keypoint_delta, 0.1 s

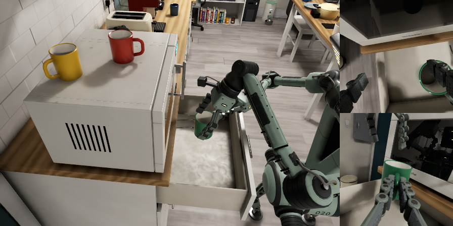R 196 647 719, -81 2 -59, -59 0 81, 10. L 105 583 597, -44 90 1, 5 1 100, 116. Camera 1631, 1 67 75, 100 -1 0

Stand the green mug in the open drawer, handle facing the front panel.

R500506498494500508506500492 L520492546494505488530507488
